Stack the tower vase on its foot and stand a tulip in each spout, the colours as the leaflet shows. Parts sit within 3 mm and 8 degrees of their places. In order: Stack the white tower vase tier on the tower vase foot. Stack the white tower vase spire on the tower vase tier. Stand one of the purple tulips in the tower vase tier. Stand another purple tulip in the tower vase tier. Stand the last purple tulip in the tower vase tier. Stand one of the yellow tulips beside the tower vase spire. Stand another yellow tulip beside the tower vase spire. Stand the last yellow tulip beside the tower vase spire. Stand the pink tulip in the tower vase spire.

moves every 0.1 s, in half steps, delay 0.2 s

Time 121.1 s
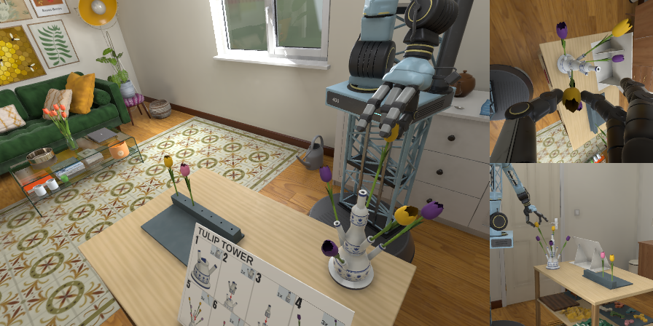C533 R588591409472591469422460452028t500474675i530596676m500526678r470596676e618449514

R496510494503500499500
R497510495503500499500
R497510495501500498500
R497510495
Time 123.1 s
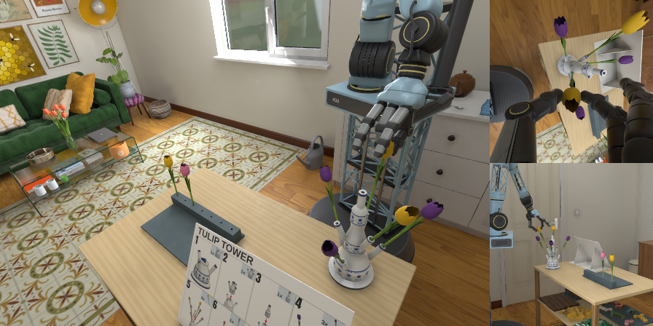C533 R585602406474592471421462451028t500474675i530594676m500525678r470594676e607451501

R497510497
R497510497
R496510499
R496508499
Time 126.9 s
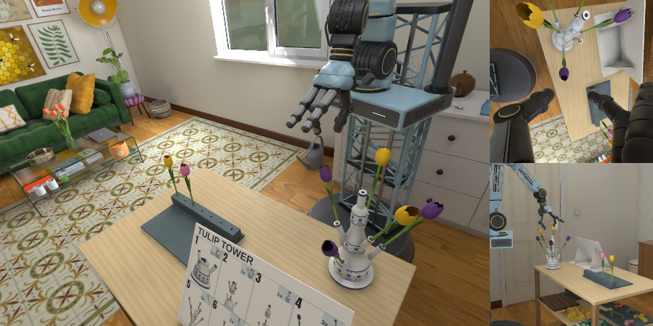C533 R545593429483596479418474448061t500456676i530622660m500541678r470618663e608449512

R397516540505500497500r500507493
R395518538507500498500r500503497
R396520536507500498500r500502498
R396522536505500497500r500503497
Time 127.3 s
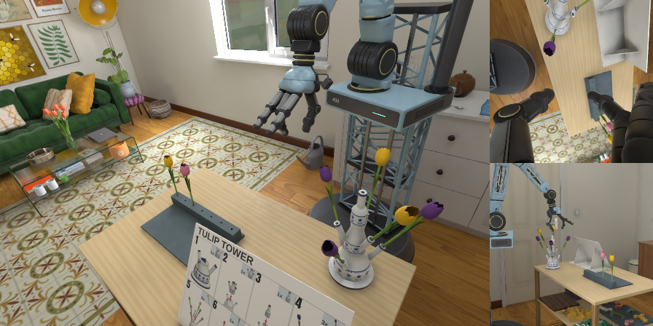C533 R524596437486598483418479447061t500456676i530622660m500541678r470623659e595451507

R394524535505500497500r500504496
R396524536505502497500
R397524534505502497500
R396522536505500497500r500503497
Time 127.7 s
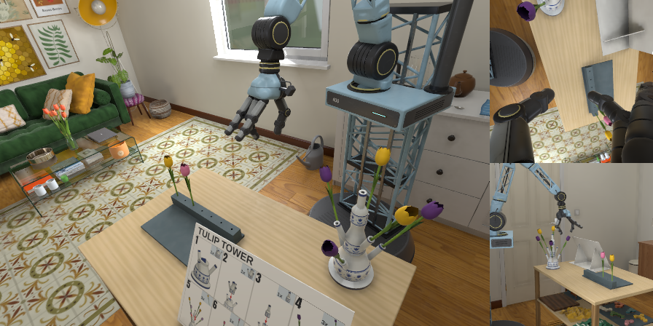C533 R502601445489599487417484446061t500456676i530622660m500541678r470622660e578456503

R396522536
R396522536503500499500
R398522537503500497500
R395522538505500497500r500503497
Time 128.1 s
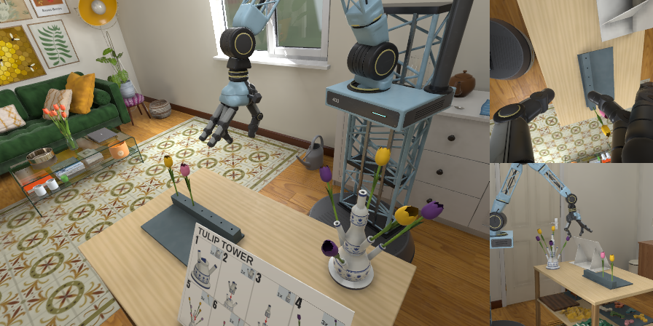C533 R480605452492599490417487446061t500456676i530622660m500541678r470621660e562463501

R395522538
R397520539504500499500
R397518539r500503497
R397520539503502499500
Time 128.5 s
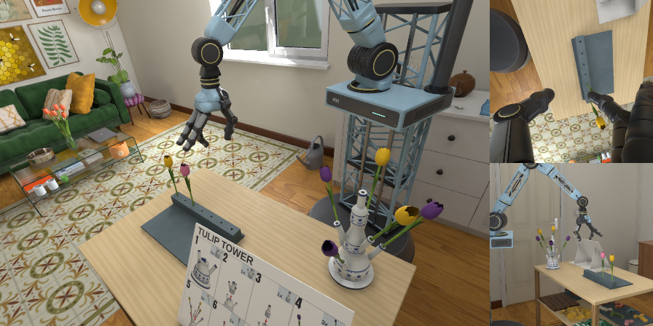C533 R459610460494600493416491446061t500456676i530622660m500541678r470620661e546472501

R397522539503502499500r500503497
R397522539503500499500r500503497
R398522537503500499500r500506495
R397522539r500507494
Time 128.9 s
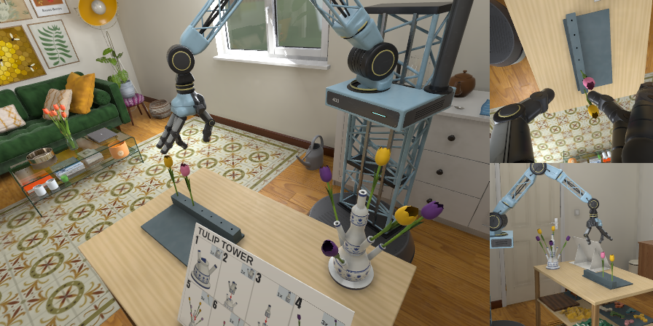C533 R438614469497600495416494446061t500456676i530622660m500541678r470618663e531484502

R400522537502500501500r500505496
R411522535502500501500r500503497
R431522526502500501500
R457522516
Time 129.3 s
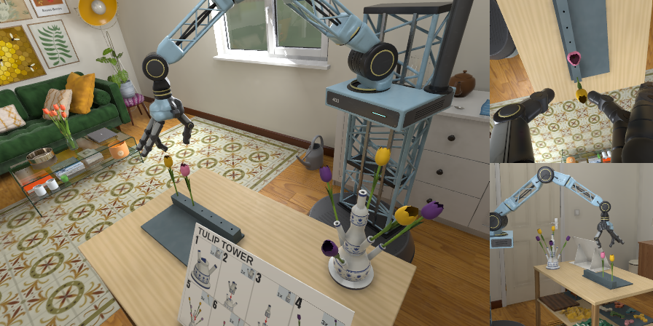C533 R417619477498600496416497446061t500456676i530622660m500541678r470623658e517499504

R482522505501500503500
R496518501
hold
hold
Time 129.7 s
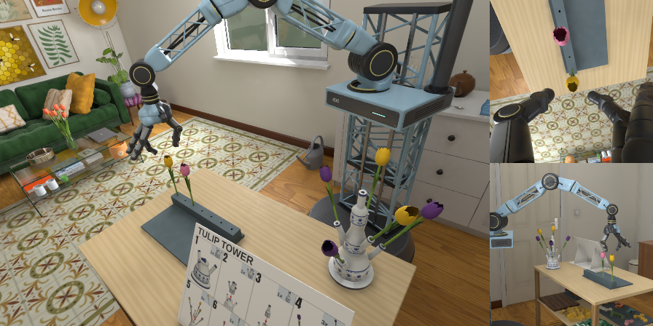C533 R409623480498600497416497446061t500456676i530622660m500541678r470625657e512505504

hold
hold
hold
R501518498t500502500i500503497m500498500
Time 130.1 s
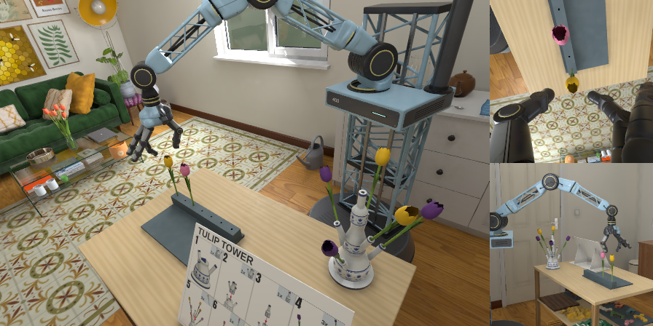C533 R409624480498600497416497446061t500456676i530622660m500541678r470625657e513505504

R499540496t500505500m500495500
R497556495t500508500m500491500
R497556495t500511500m500489500
R499544497t500512500m500489500
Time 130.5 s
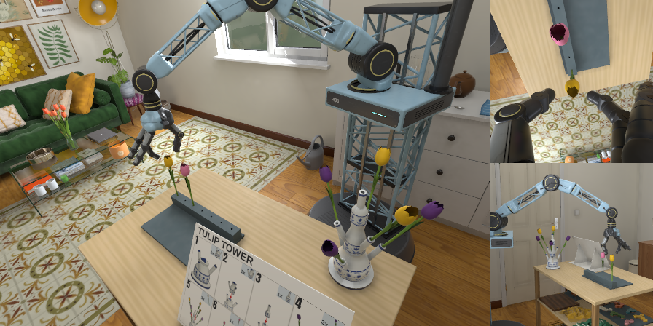C533 R409631479498600497416497446053t500460676i530621660m500537678r470625657e510508503

R501530498t500512500m500489500
R500514500t500502500m500496499r500499501
Rt500506498i500501499m500489496r500495504
R500500500t500511496i500498502m500481493r500493506
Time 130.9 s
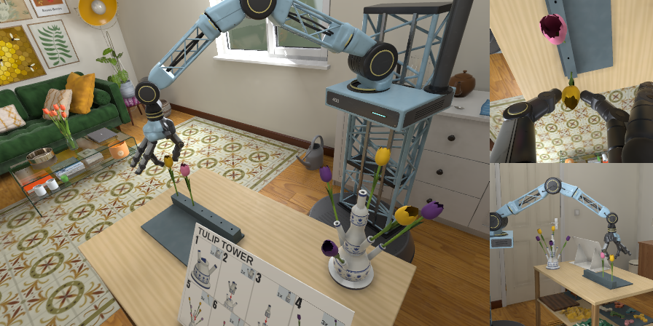C533 R408638479498600497416497446032t500471676i530621661m500526678r470625657e508512502

Rt500515495i500494505m500477492r500492506
Ri500493505r500492506
Ri500492506m500478492r500492506
Ri500494504r500492505
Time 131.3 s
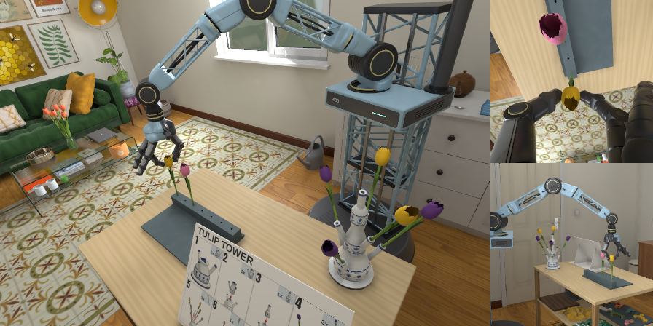C533 R408638478498600497416497446029t500472675i530615665m500524677r470616664e508512502

Ri500494504r500492505
Rr500492505
Ri500495503r500492505
R500496500r500492505
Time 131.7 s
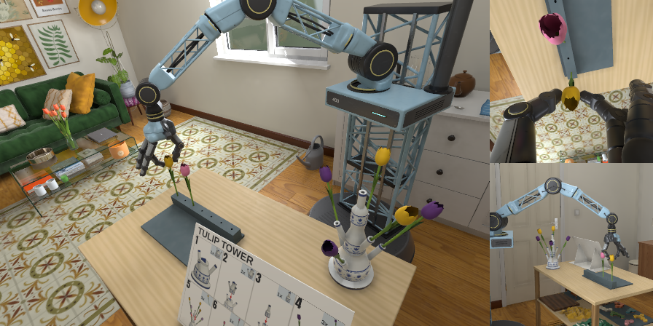C533 R408638478498600497416497446029t500472675i530608670m500524677r470606670e508512502

R502478501i500497502r500492504
R502456501i500497501r500495502
R504434501
R508424501499500497500i500498501r500498501
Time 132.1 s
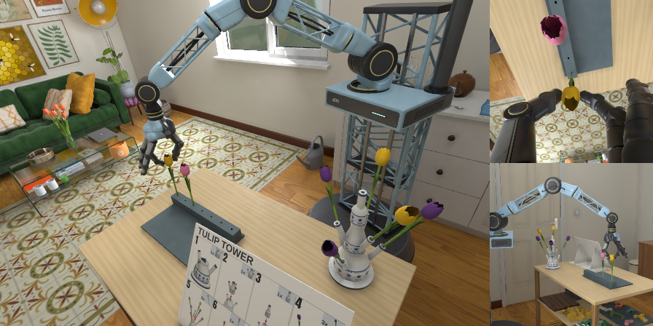C533 R409634479498600497416497446029t500472675i530603673m500524677r470596676e510509503

R531422495500500494500i500496502
R556424490500500494500
R578430481499500491500
R590434476499500489500
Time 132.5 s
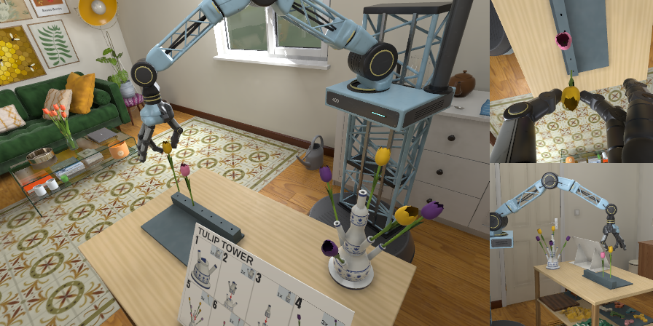C533 R414618478500600497416498446029t500472675i530599675m500524677r470595676e517499503

R595442472499498489500i500498501
R595446465499498489500
R594450461497500489500
R592452456497500489500
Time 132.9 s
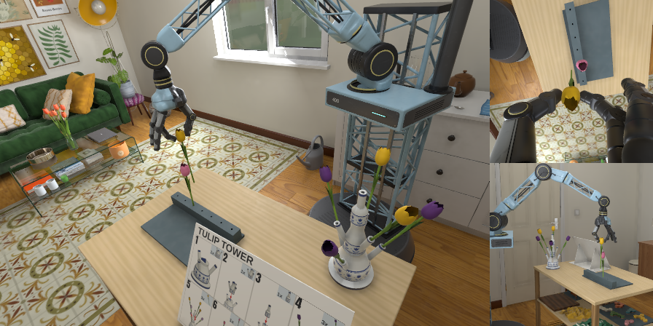C533 R433606472506600496416503445029t500472675i530597676m500524677r470594677e529485503

R590456447499500489500
R588456436499500489500
R582460428500500487500
R575464423500500487500
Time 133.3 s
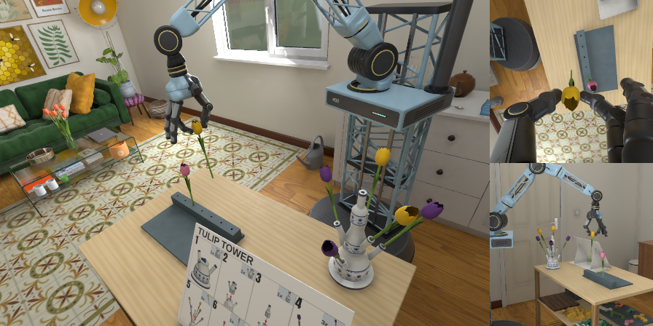C533 R452596461512599495416507446029t500472675i530597676m500524677r470594677e541475501

R570468418499500489500
R570472413497498489500
R570476411497498489500e516494482
R568478411499500491500
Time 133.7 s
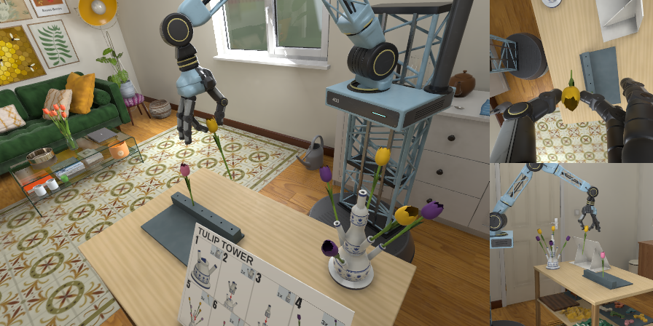C533 R467589444519598494417513445029t500472675i530597676m500524677r470594677e547472496

R570480413499500491500
R572482414497500491500
R575486417497500489500
R579488418499500489500
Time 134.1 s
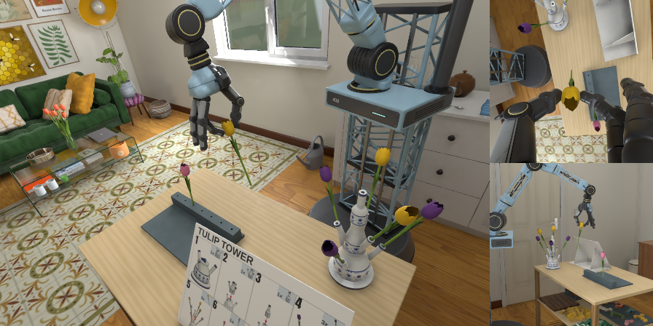C533 R482585426525597493418517445029t500472675i530597676m500524677r470594677e551471492

R580492421499500491500
R584494422497500491500
R584496426497500491500
R586500429499500491500
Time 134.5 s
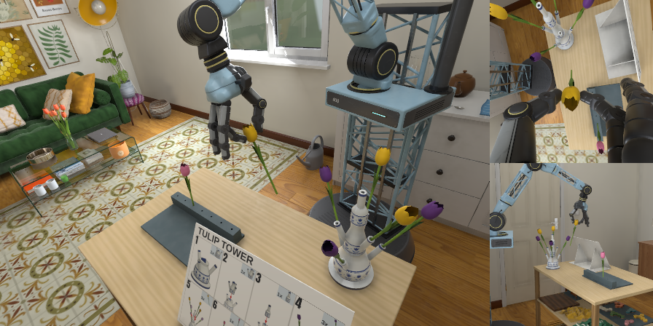C533 R498583409531595492419522445029t500472675i530597676m500524677r470594677e555470486

R588508429499500491500
R586516433497500491500
R572528452498500493500
R554538469497500495500
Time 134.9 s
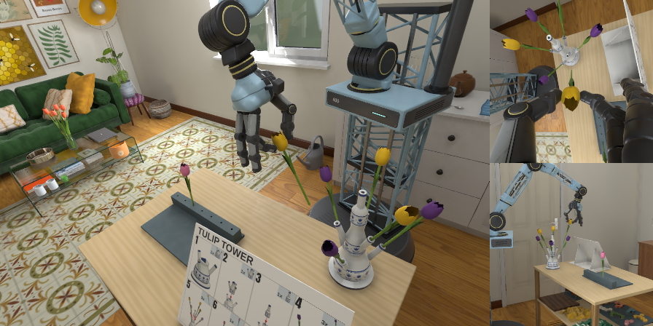C533 R517584394537593492421526445029t500472675i530597676m500524677r470594677e558470481

R533534483
R516526495499500497500
R504512499
hold
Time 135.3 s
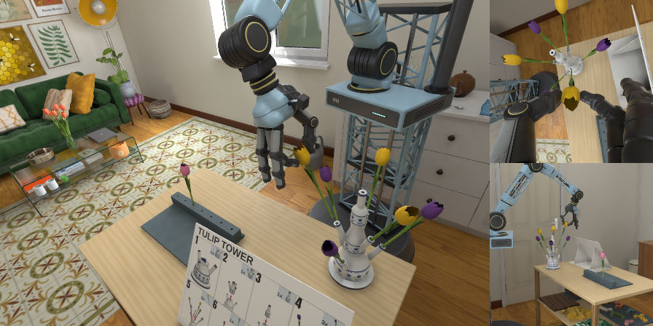C533 R525591390539592491422528444029t500472675i530597676m500524677r470594677e558472478

hold
R499500502
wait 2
R500502500
R503506499501500498500
R503510499
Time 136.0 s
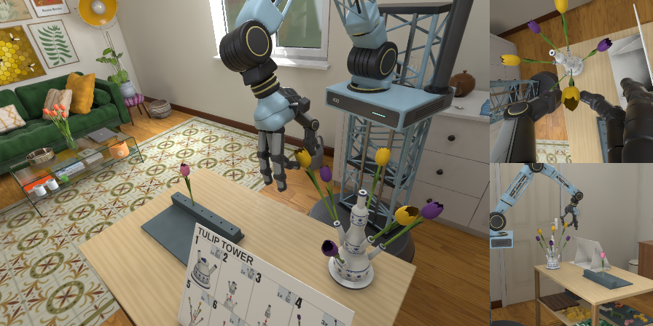C533 R525592390539592491422528444029t500472675i530597676m500524677r470594677e557472478

R503510499
R504510499
R506510500
R506512500
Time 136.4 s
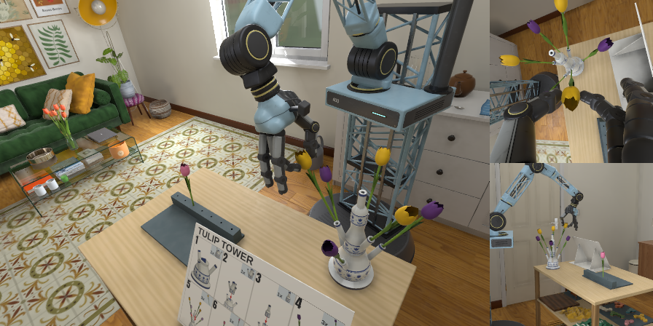C533 R525594390540591491422529444029t500472675i530597676m500524677r470594677e557473477

R504512499
R504510499
R504510499
R504510499
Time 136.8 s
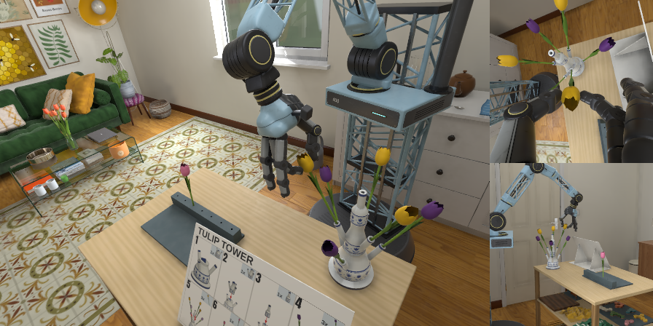C533 R526596389540591491422529444029t500472675i530597676m500524677r470594677e556473476

R504510499
R504510499
R504510499
R504510499
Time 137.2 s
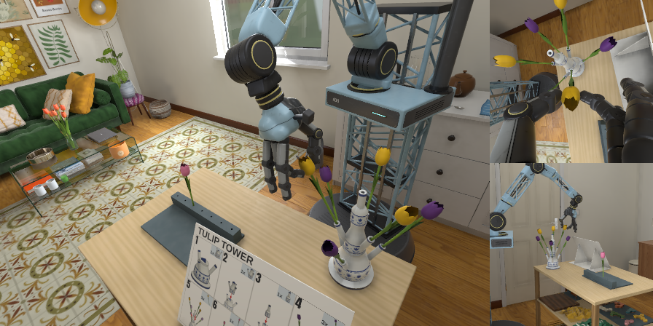C533 R527598389540591491422529444029t500472675i530597676m500524677r470594677e556474476

R504510499
R506510500
R506510500
R504510499
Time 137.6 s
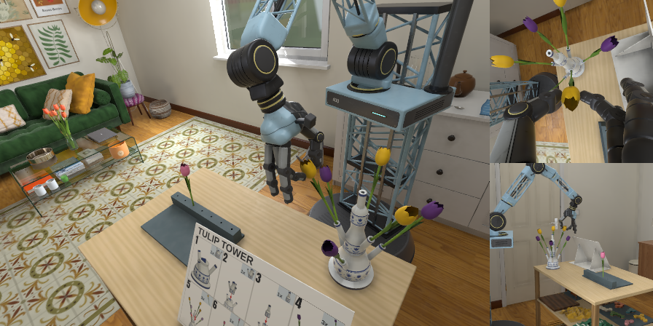C533 R528600389540591491422529444029t500472675i530597676m500524677r470594677e555474475

R504510499
R504510499
R504510499
R504510499
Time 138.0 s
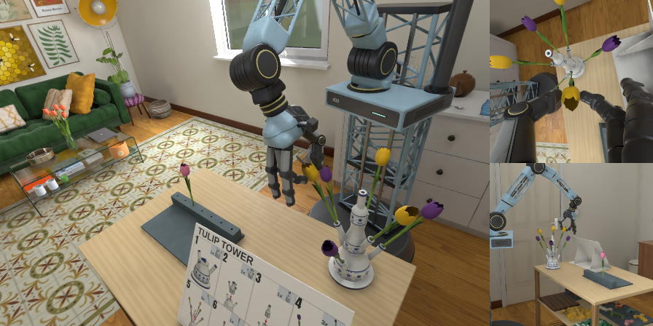C533 R529603389540591491422529444029t500472675i530597676m500524677r470594677e555475475

R504510499
R504510499
R504508501
R504508501
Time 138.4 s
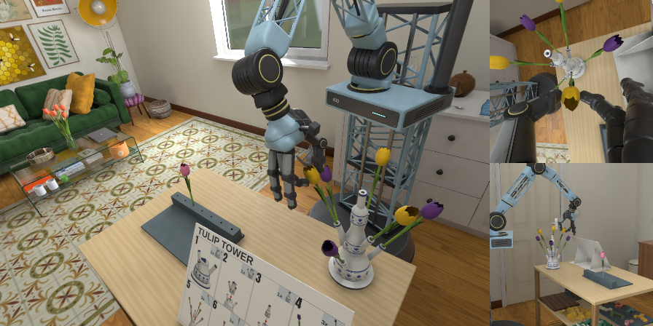C533 R530605389540591491422529444029t500472675i530597676m500524677r470594677e555475474

R504508501
R503508499
R500500500
hold
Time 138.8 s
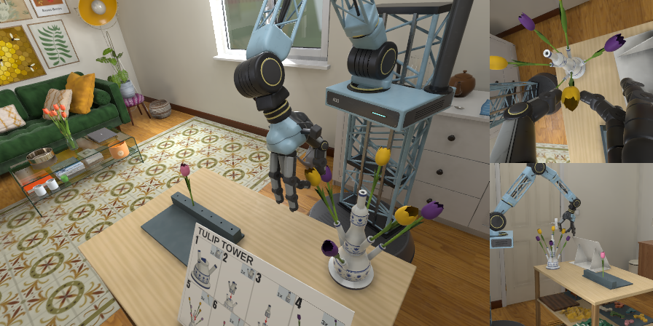C533 R531606389540591491422529444028t500472675i530597676m500524677r470594677e554475474

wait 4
Ri500499500m500480493
R500502500t500507498m500490497
R502504501t500499500i500501500m500499500
Ri500501500m500501500
Rt500499500
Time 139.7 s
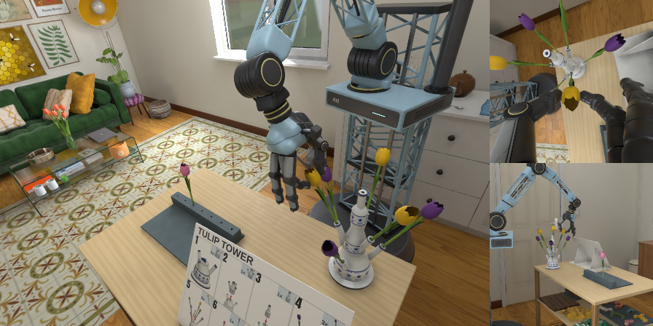C533 R531606389540591491422529444029t500472675i530595676m500525677r470594677e554475474

Rt500499500
Rt500498500m500501500
R498498499t500494500i500503498m500506500r500504498
R496494499t500490500i500515491m500511500r500516491
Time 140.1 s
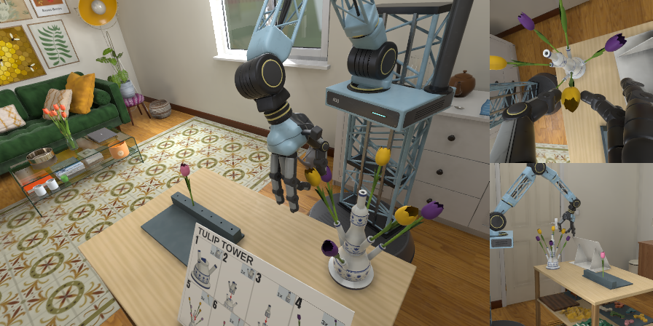C533 R531607389540591491422529444033t500470675i530597676m500527678r470594677e554475474

R491480501t500489500i500520487m500512500r500517491
R483466507t500491500m500510500r500516490
R470462516499500502500i500513490r500515489
R454468525501500504500i500509493r500512490
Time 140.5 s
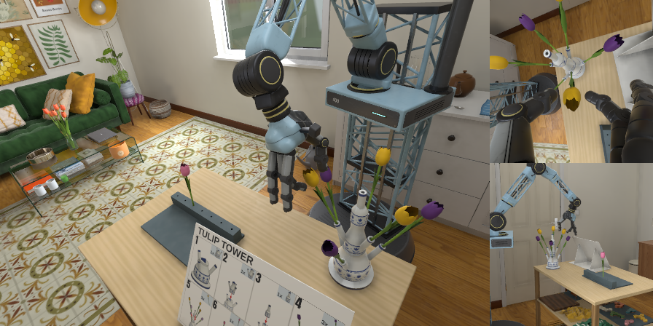C533 R529603389540591491422529444056t500459675i530614665m500539678r470612667e555475475

R434480542502500507500i500507495
R419492556501500509500i500504497r500504496
R413502562501500511500
R410508564503500511500
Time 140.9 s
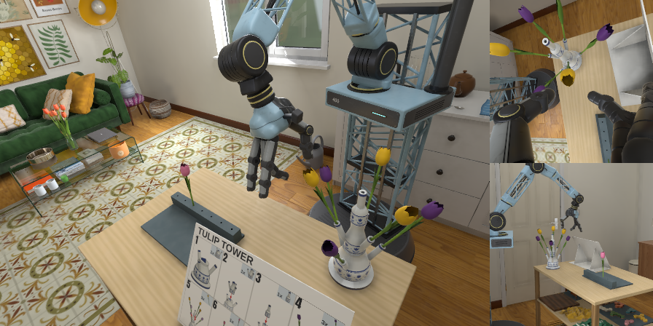C533 R517599397536593491421525445061t500457675i530625657m500541678r470623658e554473479

R413512562503500511500i500502498r500501500
R412514564503500511500
R414516565503500511500
R414516565503500511500
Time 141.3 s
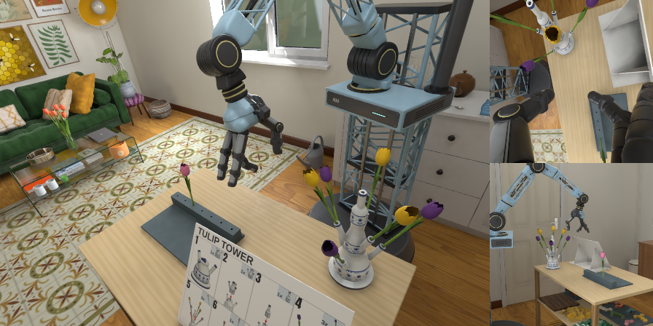C533 R498601410528596492419520445061t500457675i530623659m500541678r470626656e550474483

R415518563502500513500
R413520562502500513500
R415522561503500511500
R413526562503500511500
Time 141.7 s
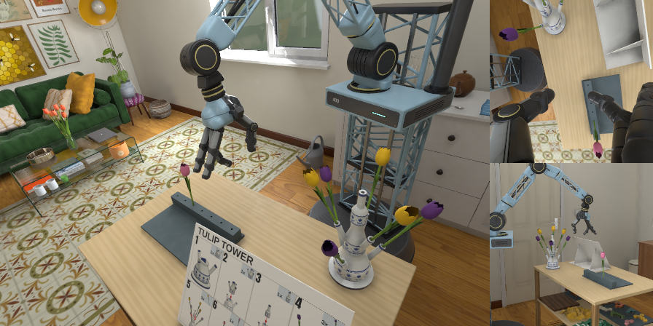C533 R480605424521598494418514445061t500457675i530623659m500541678r470625657e545476487

R413526562502500513500
R415526563502502513500
R415524561502502513500
R415526561502500513500
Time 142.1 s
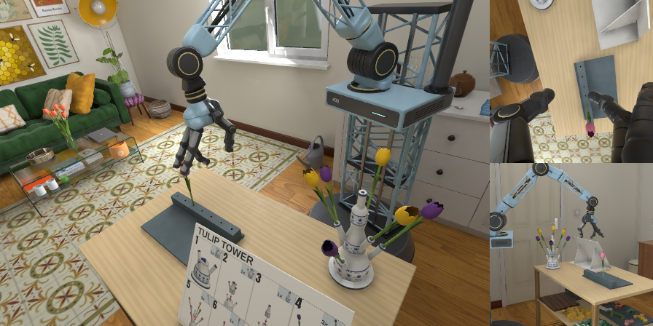C533 R462610437513599495417508445061t500457675i530623659m500541678r470625657e538480489

R415526563502500513500
R415526563502500513500
R417526562501500511500
R420526559501500511500
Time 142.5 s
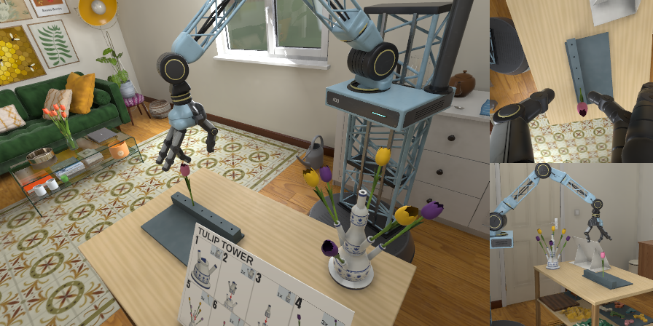C533 R444615450505600496416502446061t500457675i530623659m500541678r470625657e531486493

R434526548501500511500
R454526533501500509500
R476522515
R492520504
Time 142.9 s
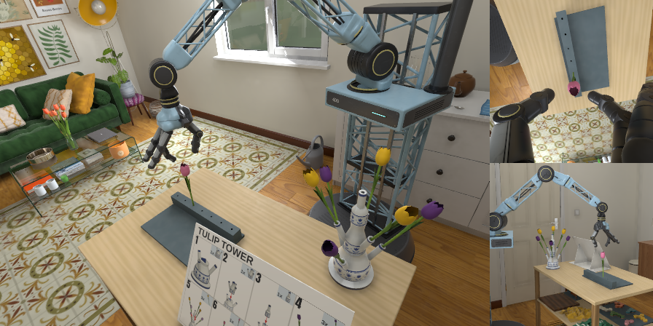C533 R430621460499600497416498446061t500457675i530623659m500541678r470625657e524492496

R500514500
hold
hold
hold
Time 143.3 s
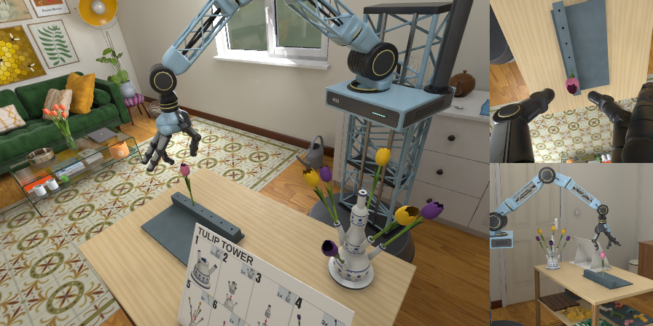C533 R429624461498600497416497446061t500457675i530623659m500541678r470625657e523493496

R501518498t500503500i500502498m500497500
R499538496t500506500m500493500
R499556496t500510500m500490500
R499556496t500511500m500489500
R501544498t500511500m500489500
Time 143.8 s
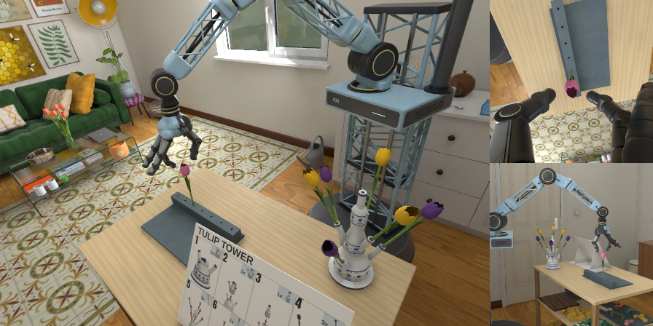C533 R429631460498600497416497446050t500462676i530622659m500535678r470625657e521496494

R500530500t500511500m500490500
R500514500t500503500i500502498m500495499r500499501
R500504500t500507498i500498501m500488496r500496503
Rt500512496i500495504m500479492r500492506
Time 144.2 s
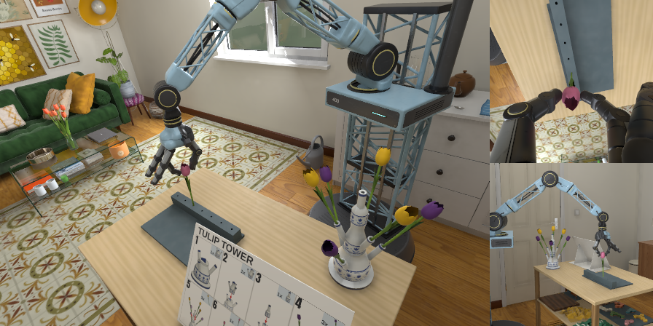C533 R429638460498600497416497446031t500472676i530622659m500526678r470625657e518500493

Rt500513495i500493506m500479492r500493506
Rt500515495i500494504m500478492r500492506
Ri500496503r500492506
Ri500496503r500492506
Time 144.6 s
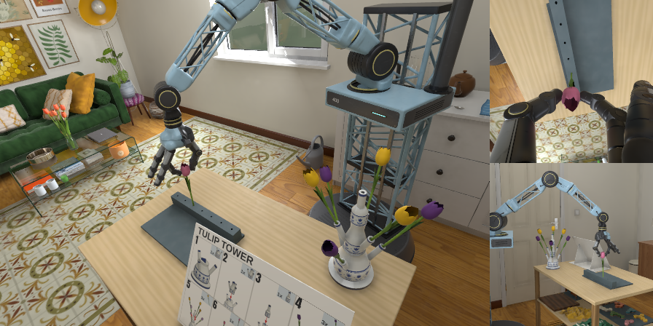C533 R429638460498600497416497446028t500473675i530612667m500524677r470616664e518500493

Ri500494504r500492505
Ri500497502r500493504
hold
R500496500i500499500r500495503
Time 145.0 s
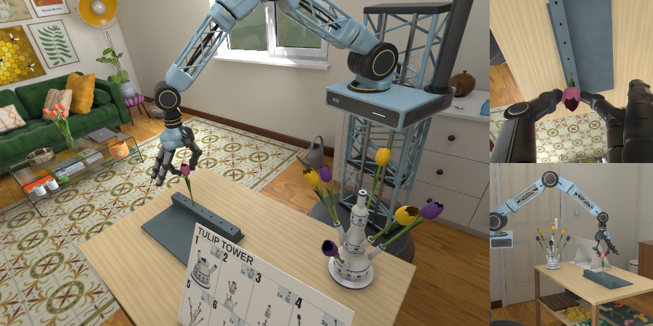C533 R429638460498600497416497446028t500473675i530607671m500524677r470605672e518500493

R500480500i500499500r500494503
R502460501i500498501
R502442501i500495503
R507436498r500497501
R525442487
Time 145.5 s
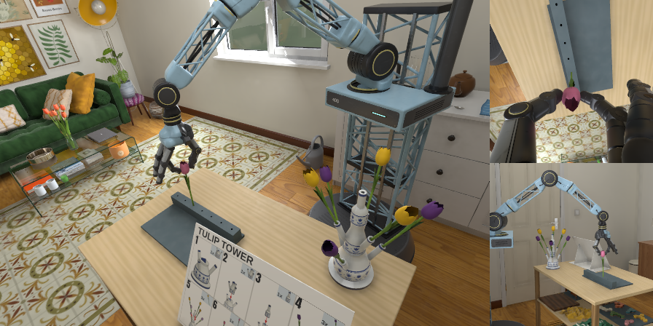C533 R429632460498600497416497446027t500473675i530605672m500524677r470598675e521496494

R548450473r500497501
R569450461
R579446456
R587444452
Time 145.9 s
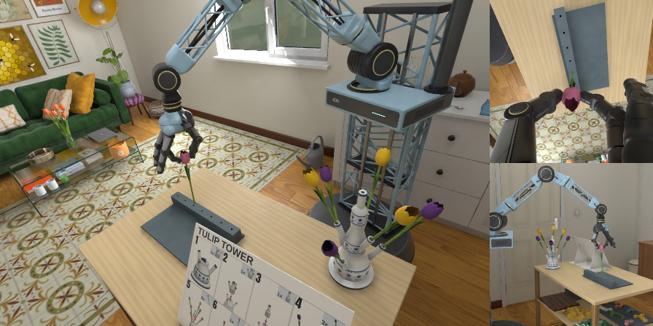C533 R436621456498600497416496446027t500473675i530601674m500524677r470595676e530487493

R587444450
R587444450
R587444452
R587444452503500497500
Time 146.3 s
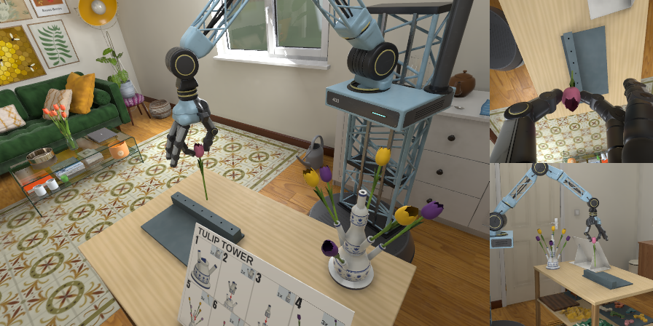C533 R453609446497600497416496446026t500473675i530601674m500523677r470595676e544475491

R585444450
R585444450
R585442452
R586440454
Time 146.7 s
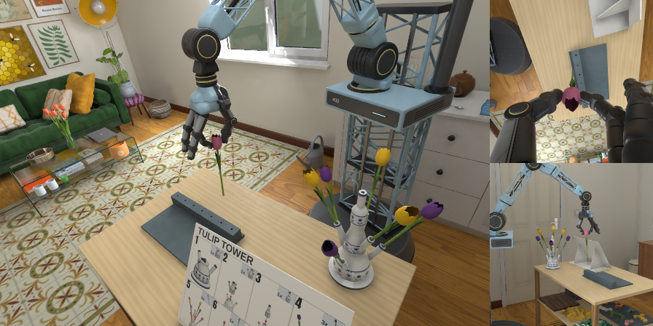C533 R471598436498600498416497446026t500474675i530601674m500523677r470595676e558467490

R584440453
R584440453
R582438453
R582436455
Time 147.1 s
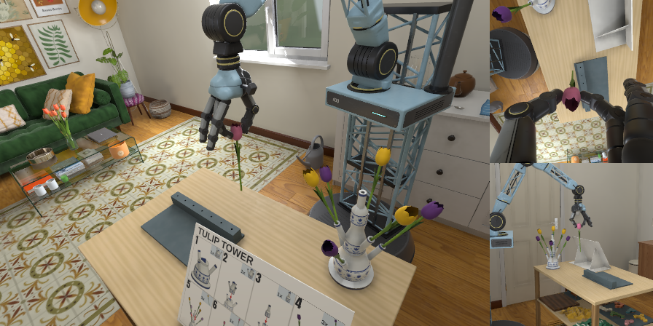C533 R489585426498600498416497446026t500474675i530601674m500523677r470595676e572460491

R582436455
R582434455
R580432454
R579432456501500498500
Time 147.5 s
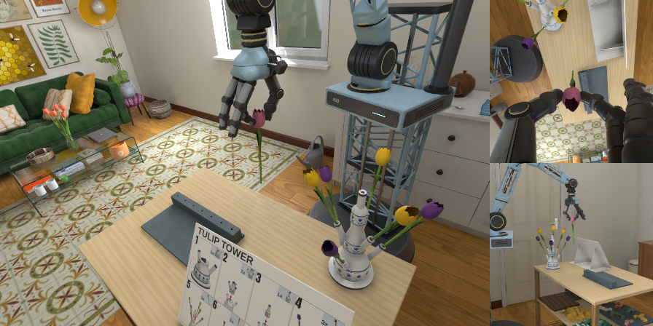C533 R506572417498600498416497446025t500474675i530601674m500523677r470595676e583456494

R579434456
R580436454
R580438452
R585446450501500496500
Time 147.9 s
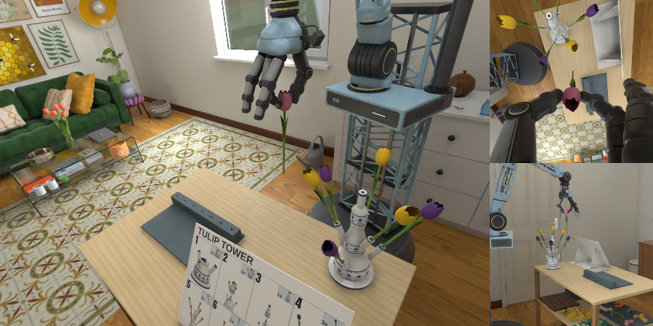C533 R523558407498600499416498446025t500474675i530601674m500523677r470595676e592454496

R589454446
R590468443
R593484439
R591506439
